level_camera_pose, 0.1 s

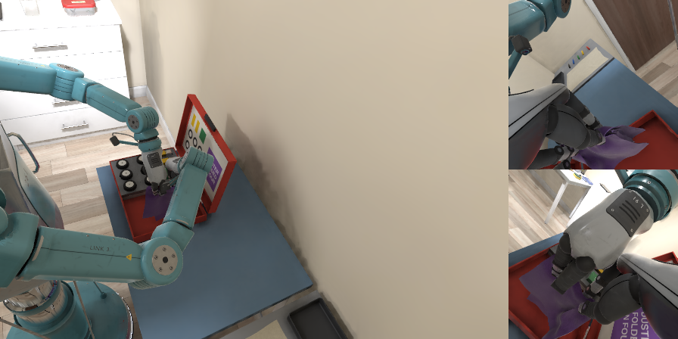R -119 807 663, 0 100 0, -54 0 84, 1, tips 16 32 125, 22 48 125, 5 49 125. L -174 806 631, 0 100 0, -55 0 84, 0, tips 12 -35 126, 18 -49 125, 5 -50 126. Base. Camera 986, 12 72 68, 99 -16 0
R470702416500600500446500584001t500500500i500500500m500500500 L456702408500600500445500584000t500500500i500500500m500500500 B500500500

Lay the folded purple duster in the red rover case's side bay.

R468703411500600500448500585000t502524492i497485493m500495497 L454702404500600500448500585000t506472489i501515494m500509495
